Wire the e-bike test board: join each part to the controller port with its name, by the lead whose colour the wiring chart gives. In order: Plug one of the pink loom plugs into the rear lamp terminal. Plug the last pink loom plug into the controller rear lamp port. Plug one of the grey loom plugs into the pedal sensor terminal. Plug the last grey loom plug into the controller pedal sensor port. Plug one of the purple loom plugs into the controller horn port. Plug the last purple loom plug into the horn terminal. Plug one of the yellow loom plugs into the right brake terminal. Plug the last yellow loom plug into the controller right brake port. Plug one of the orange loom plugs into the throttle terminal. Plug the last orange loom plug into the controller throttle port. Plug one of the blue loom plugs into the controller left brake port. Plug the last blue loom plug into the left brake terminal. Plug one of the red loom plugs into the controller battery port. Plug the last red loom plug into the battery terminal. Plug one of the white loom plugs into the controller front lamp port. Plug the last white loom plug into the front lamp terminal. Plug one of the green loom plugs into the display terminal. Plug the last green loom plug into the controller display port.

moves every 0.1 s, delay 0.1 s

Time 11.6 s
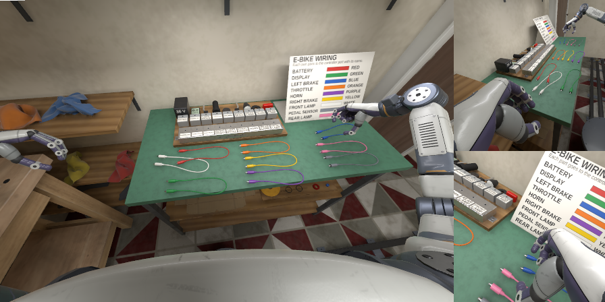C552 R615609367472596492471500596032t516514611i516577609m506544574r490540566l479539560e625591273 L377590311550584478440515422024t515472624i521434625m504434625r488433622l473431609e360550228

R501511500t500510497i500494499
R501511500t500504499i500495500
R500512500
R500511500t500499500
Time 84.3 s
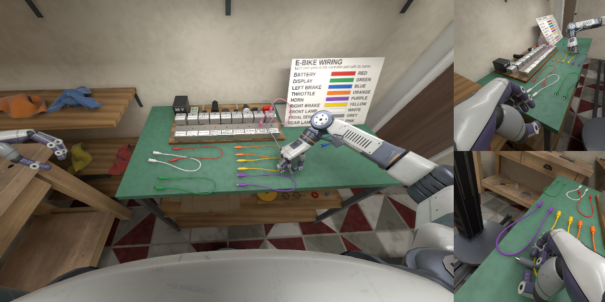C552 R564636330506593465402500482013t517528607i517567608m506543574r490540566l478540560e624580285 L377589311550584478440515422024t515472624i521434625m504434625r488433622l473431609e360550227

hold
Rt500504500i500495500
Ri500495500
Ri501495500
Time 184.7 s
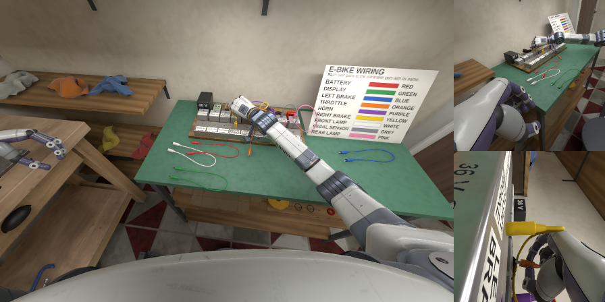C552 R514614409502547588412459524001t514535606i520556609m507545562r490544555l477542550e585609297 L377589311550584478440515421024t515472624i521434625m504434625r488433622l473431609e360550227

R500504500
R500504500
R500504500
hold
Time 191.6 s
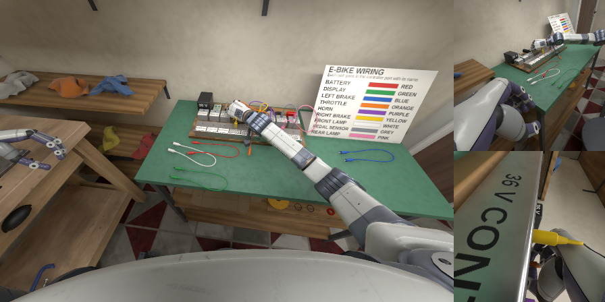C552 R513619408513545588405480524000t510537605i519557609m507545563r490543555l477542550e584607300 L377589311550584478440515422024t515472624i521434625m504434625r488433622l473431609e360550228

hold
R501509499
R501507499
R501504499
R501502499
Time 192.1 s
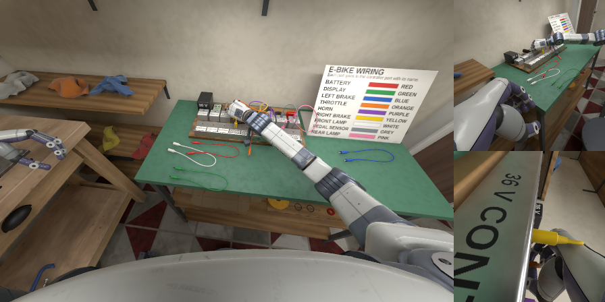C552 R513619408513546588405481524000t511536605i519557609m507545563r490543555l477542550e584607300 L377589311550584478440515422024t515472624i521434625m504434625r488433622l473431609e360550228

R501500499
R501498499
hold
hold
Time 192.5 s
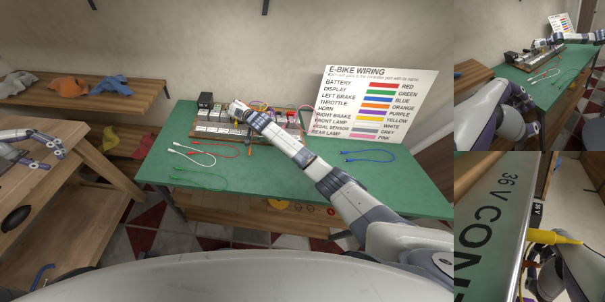C552 R513618407514546588405481525000t512536606i519557609m507545563r490543555l477542550e585606300 L377589311550584478440515421024t515472624i521434625m504434625r488433622l473431609e360550227

hold
R500500499
hold
Rt507519488
hold
Rt505512494i502486492
Rt501502499i500497499
Rt500498500i500502500
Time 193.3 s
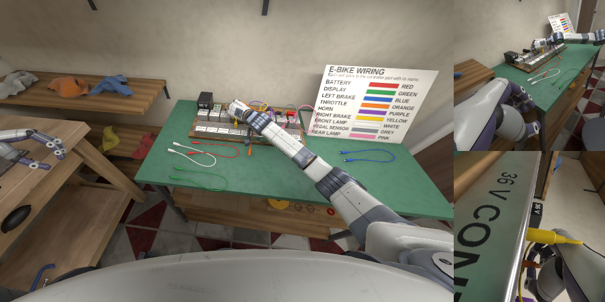C552 R513618407514546588405481525000t512536606i519557609m507545563r490543555l477542550e585606300 L377589311550584478440515422024t515472624i521434625m504434625r488433622l473431609e360550227

R501500500t499496501i499504500
Rt500493500i499509499m500499502r500499501l500499501
Rt503492500i499510498m500499505r500497503l500499502
Rt504496500m500500506r500499504l501499504
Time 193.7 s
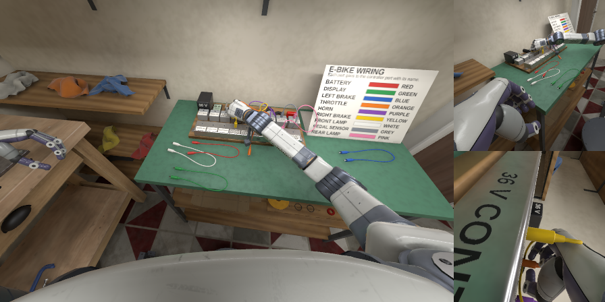C552 R513618407514546588405482525012t513528606i518566608m507544565r490542557l477542551e585606300 L377589311550584478440515421024t515472624i521434625m504434625r488433622l473431609e360550227

Rt504499500i499502499m500500506r500500506l501498506
R499498496i499499500m500500505r500499506l501499503
R498495488i500498500m500499505r500500504l500500502
R497486480499500500500t501500500r500500502l500500502
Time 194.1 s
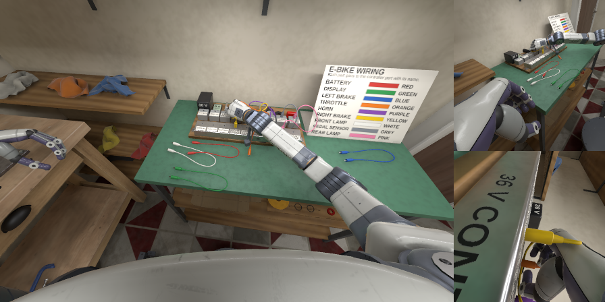C552 R513617406514546588405481525014t516527606i517567608m507544572r490541563l478540556e585607299 L377589311550584478440515421024t515472624i521434625m504434625r488433622l473431609e360550227

R497471476496499500500r500500502
R497458473492498500500
R497453468488498500500l501500501
R497458458484497500500r500499501
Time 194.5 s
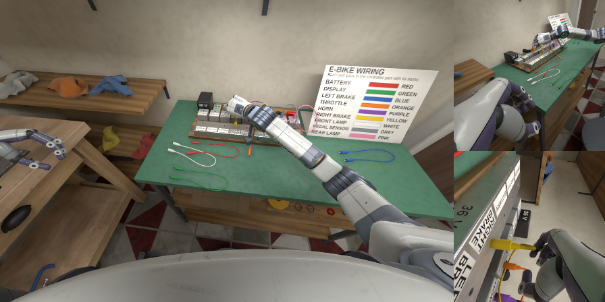C552 R511604395512553584404484525013t517527606i518567608m507544574r490541565l478540558e591602301 L377589311550584478440515421024t515472624i521434625m504434625r488433622l473431609e360550228

R498467447481497501500
R500478438478496501500l500499501
R502488435476496500500
R505496438475496500500
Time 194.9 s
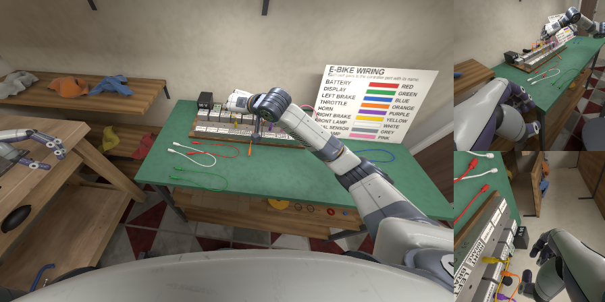C552 R511595373508574567403489523013t517527606i518567608m507544574r490540566l478539559e597595302 L377589311550584478440515421024t515472624i521434625m504434625r488433622l473431609e360550228

R509506446475496500500
R516518459476496500500
R525533477477496500500
R529544491479497501500
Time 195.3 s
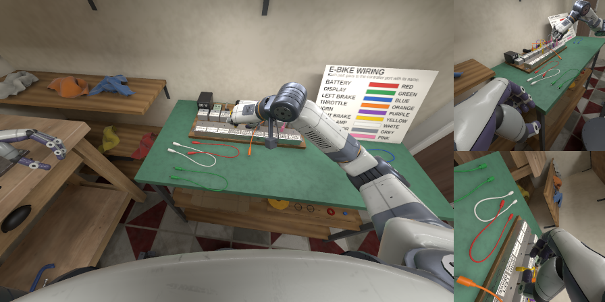C552 R517602355506590542402497520013t517527606i518567608m507544574r490540566l478539560e604593299 L377589311550584478440515421024t515472624i521434625m504434625r488433622l473431609e360550228

R526550499483498501500
R519547501487498501500
R512539501491499500500
R506527501495499500500
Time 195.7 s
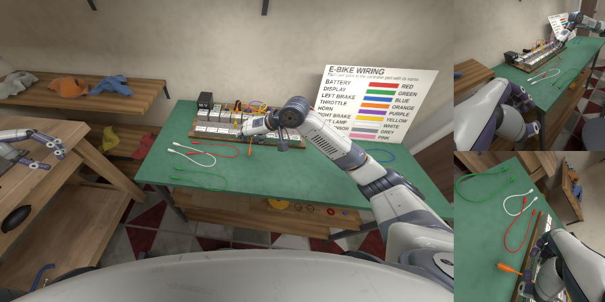C552 R525619354504597524402499518013t517527606i518567608m507544574r490540566l478539560e608596292 L377589311550584478440515421024t515472624i521434625m504434625r488433622l473431609e360550227

R502514500
R501505500499500500500
hold
hold
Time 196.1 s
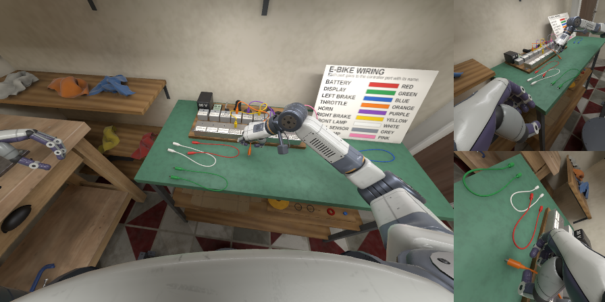C552 R526623354504597522402500518013t517527606i518567608m507544574r490540566l478539560e608597291 L377589311550584478440515421024t515472624i521434625m504434625r488433622l473431609e360550227

R499506500
R498514500
R498520500
R499519500
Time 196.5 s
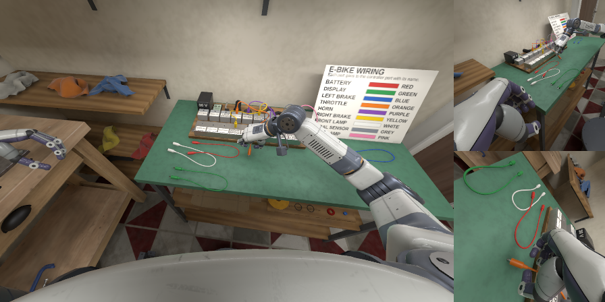C552 R525627354504597522402500518013t517527606i518567608m507544574r490540566l478539560e607599290 L377589311550584478440515421024t515472624i521434625m504434625r488433622l473431609e360550227

R500516500
R501511500
R500506500
R500502500
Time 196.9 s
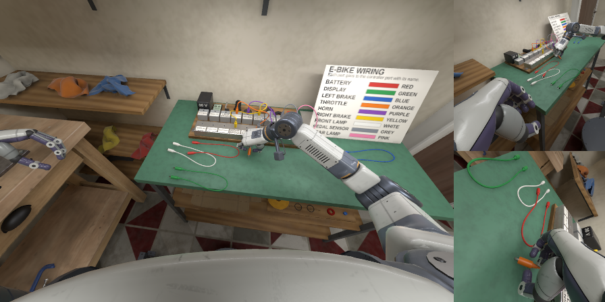C552 R525632354504597522402500518013t517527606i518567608m507544574r490540566l478539560e607601289 L377589311550584478440515422024t515472624i521434625m504434625r488433622l473431609e360550227

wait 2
Rt500505500i500495500
hold
Ri500495500
Ri500495500
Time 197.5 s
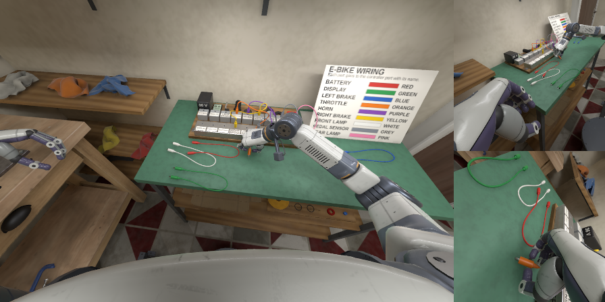C552 R525632354504597522402500518007t517531606i518562608m507544574r490540566l478539560e607601289 L377589311550584478440515422024t515472624i521434625m504434625r488433622l473431609e360550227

Rt500501500i500495500
Rt500502500i500495500
Rt500503500i500495500
Rt501502499i501497498
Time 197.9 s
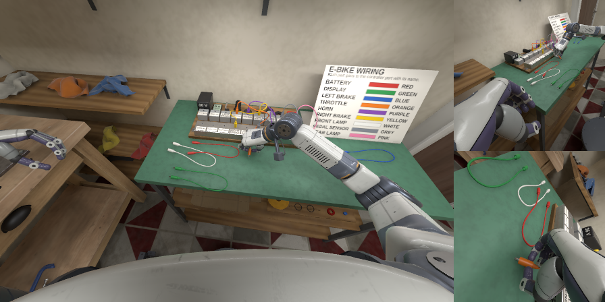C552 R525632354504597522402500518003t517533607i518558608m507544574r490540566l478539560e607601289 L377589311550584478440515422024t515472624i521434625m504434625r488433622l473431609e360550227

Rt501510494i502490493m500500498r500500497l501501498
Rt502517490i503485489m500500497
Rt502518489i503484489m500500497r500500497l501501497
Rt503519490i504482489m500500497r500500497
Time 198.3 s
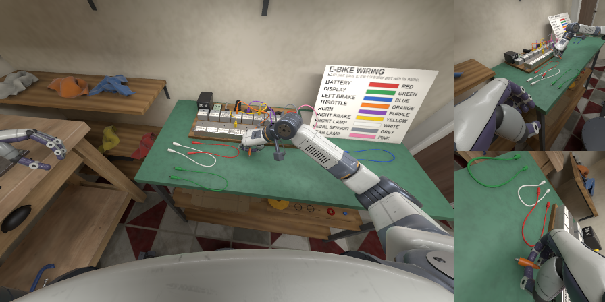C552 R525632354504597522402500518001t517535605i519556607m507544572r490540564l479540558e607601289 L377589311550584478440515421024t515472624i521434625m504434625r488433622l473431609e360550227

Rm500500497r500500497l500500498
Ri503482488m500500497r500500497l500500498
Rt503519488m500500497r500500497l500500498
R500499500
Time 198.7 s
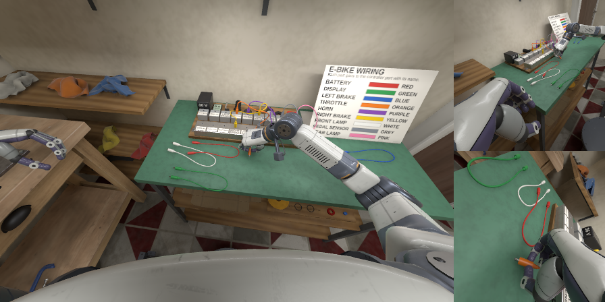C552 R525632354504597522402500518000t517535606i519556608m507544568r490540560l479540555e607601289 L377589311550584478440515421024t515472624i521434625m504434625r488433622l473431609e360550227

R500492500m500500497r500501497l500501498
R499481500501500500500
R495467501504501499500
R489456502507501498500m500501498r500501499l500501498
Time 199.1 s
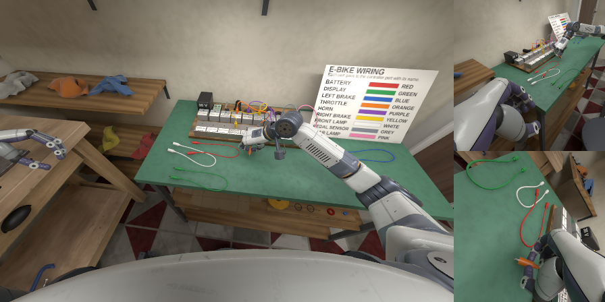C552 R525628354504597523402500518000t518535606i519556608m507544565r490541557l478541552e607599290 L377589311550584478440515421024t515472624i521434625m504434625r488433622l473431609e360550227

R478447504512501497500
R468444507517501496500
R455447509521502495500r499502499
R447454512523502494500
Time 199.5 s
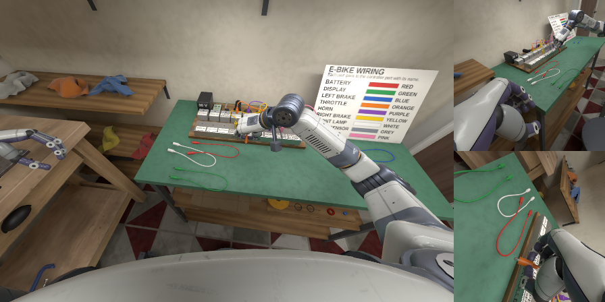C552 R516607357508591540402500520001t518535606i519556608m507545563r490542556l478542551e600594301 L377589311550584478440515422024t515472624i521434625m504434625r488433622l473431609e360550227

R443462518525502494500
R445469526527502494500
R452479538528502494500
R462490548528502494500
